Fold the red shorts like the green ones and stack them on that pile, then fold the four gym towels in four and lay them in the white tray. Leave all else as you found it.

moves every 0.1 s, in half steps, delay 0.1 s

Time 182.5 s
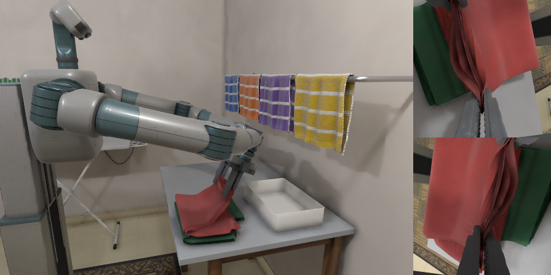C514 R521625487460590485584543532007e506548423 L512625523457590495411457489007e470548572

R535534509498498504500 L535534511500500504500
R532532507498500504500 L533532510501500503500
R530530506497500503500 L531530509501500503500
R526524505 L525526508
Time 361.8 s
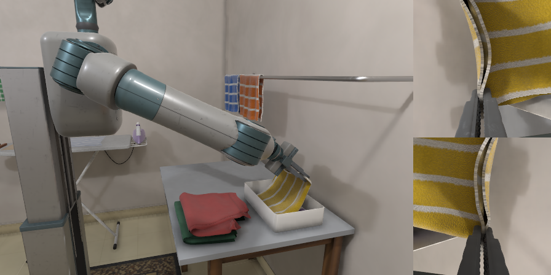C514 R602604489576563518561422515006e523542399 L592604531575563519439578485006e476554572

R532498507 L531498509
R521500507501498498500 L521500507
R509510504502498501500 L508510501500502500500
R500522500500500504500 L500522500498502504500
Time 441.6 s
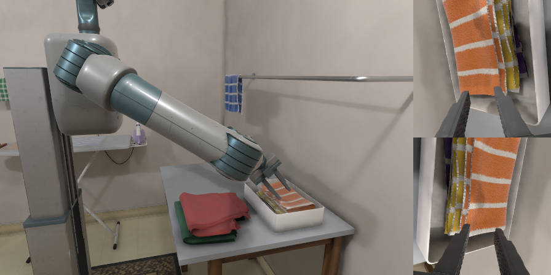C514 R578618484562577515575436518041e517549394 L568618528562577515425564482041e468560579

R460448492498500506500 L461448490499500506500
R460450492498500506500 L461448490499500506500
R463448491498500506500 L464448493e510472517
R465448491498500504504 L464448493498500504504
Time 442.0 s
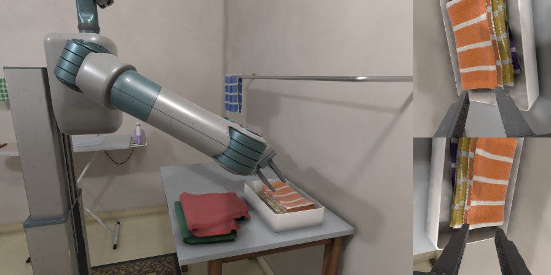C514 R572609483560579514577439519044e519545390 L562609526560579514423561482044e468557582

R467448495 L467450495
R469452496 L469452496
R473454497 L472454499
R476458496 L473458502
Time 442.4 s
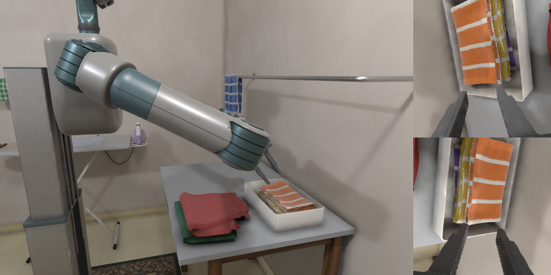C514 R567600482559580514577440519048e520541388 L556600525559580514423560481048e469553585

R479462498 L478462501
R482468497500500500503 L480468500500500500503
R487480499 L487480501
hold
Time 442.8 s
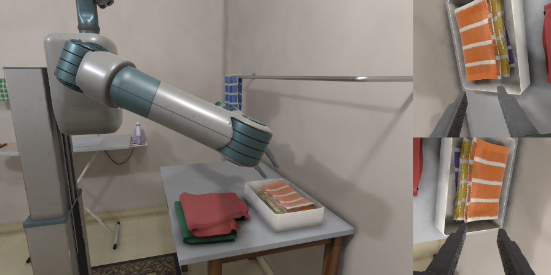C514 R564594482559580514577440519051e521538387 L553594525559580514423560481051e469551588

hold
hold
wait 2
B500502500
B500506500
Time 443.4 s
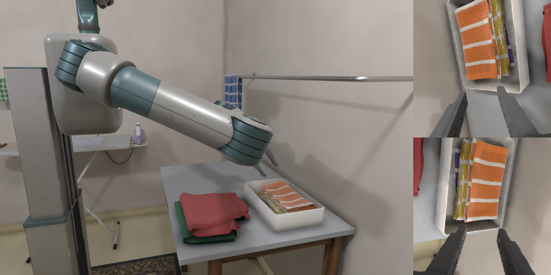C514 R563593482559580514578440519051e521538387 L552593526559580514422560481051e469551588

B500514499
R497500503 B500522499
B500529500
R495500507 B500536500
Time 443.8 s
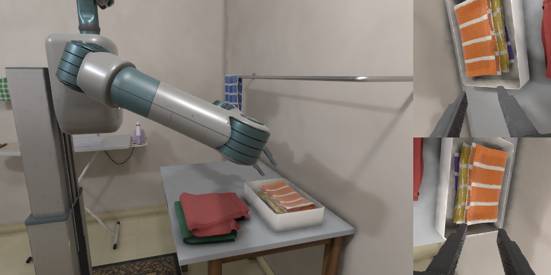C514 R562593485559580514578440519051e520538392 L552593529559580514422560482051e468551593

B500543500
B500549499
B500553499
L497500501 B500558499
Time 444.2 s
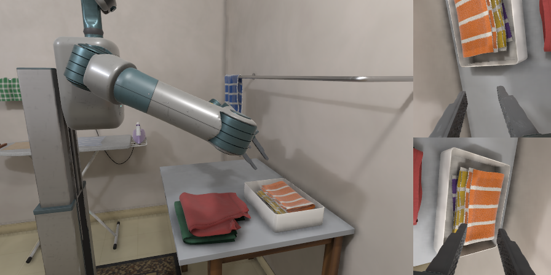C514 R557593503559580514578440519051e515538410 L547593548559580514422560481051e464551610

B499562500
B499566500
B500569499
B500571499
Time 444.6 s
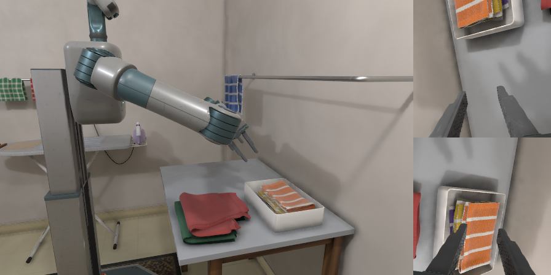C514 R551593529559580514578440519051e509538435 L541593573559580514422560482051e457551636

B500572499
B500573499
B500573499
B499571500
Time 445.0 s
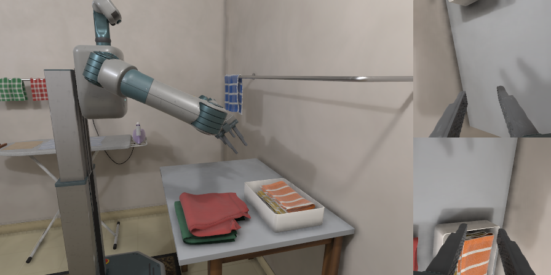C514 R544593559559580513578440518051e501538465 L534593603559580514422560482051e451551666

B499569500
B500567499
B500564499
B500559499
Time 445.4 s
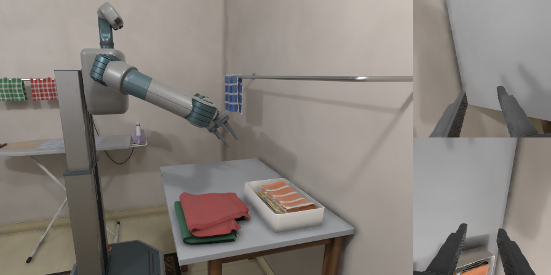C514 R537593588559580513578440518051e494538494 L526593632559580513422560482051e444551695

B500554500
B500549500
B500544499
B500537499
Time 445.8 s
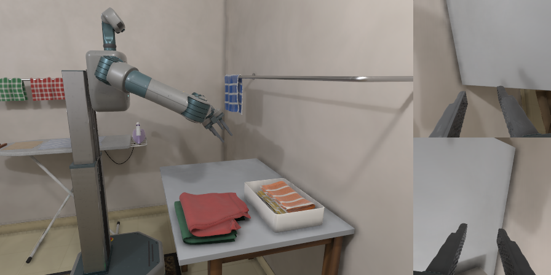C514 R532593609559580513578440518051e488538517 L522593653559580513422560482051e438551718

B500530500
B500523500
B500516500
B500508500
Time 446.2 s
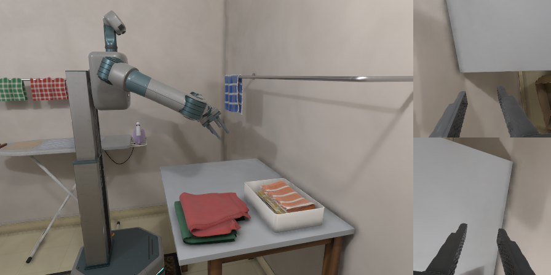C514 R528593623559580513578440518051e485538530 L518593668559580513422560482051e435551731

hold
hold
R491480496 L490480498
R484458502 L481458503
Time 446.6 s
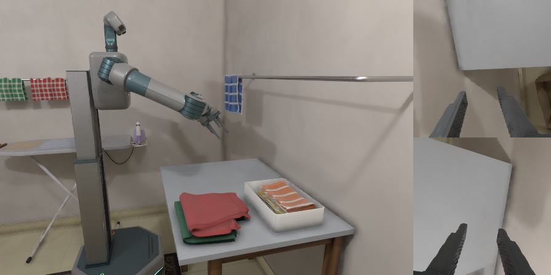C514 R528593626559580513578440518051e485538532 L518593670559580513422560482051e435551733

R476436505499500502500 L475438507499500502500
R473426506 L471426507
R473418506 L471418507
R473410506499498502500 L471410507501498503500
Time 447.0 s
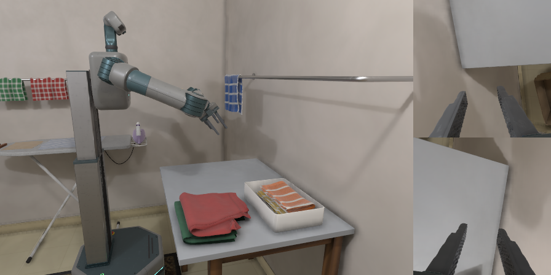C514 R525584626558580513578440518051e486534533 L515584671558580513422560482051e436547735

R475402507 L473402508
R477396508501500503500 L474396510500498504500e526436511
R479390508500500504500 L477390514e527402524
R483384510 L480386517e527364533
